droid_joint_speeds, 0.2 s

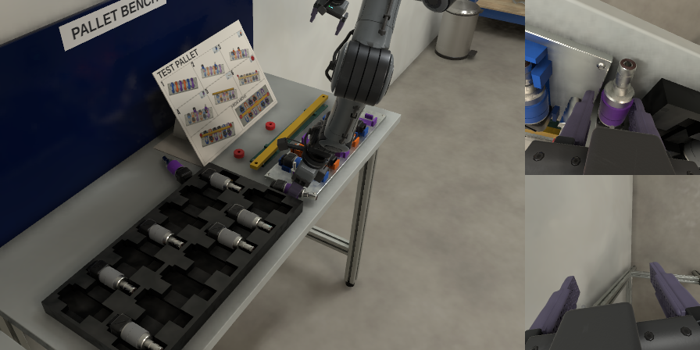R joints -33 -3 37 116 -14 -63 88, 229 -515 149, 25 -35 -90, -93 19 -33, 94. L joints 14 62 -94 103 14 -34 -107, 217 295 27, 36 -11 -93, 21 98 -4, 48. Torso joints 707. Base. Camera 87 1380 948, 15 -77 -63, -98 -20 0

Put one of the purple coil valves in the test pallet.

[0.00, 0.00, 0.00, 0.00, 0.00, 0.00, 0.00, 0.00, 0.00, 0.00, 0.00, 0.00, 0.00, 0.00, 0.00, 0.92, 0.000, 0.000, 0.000, 0.00]
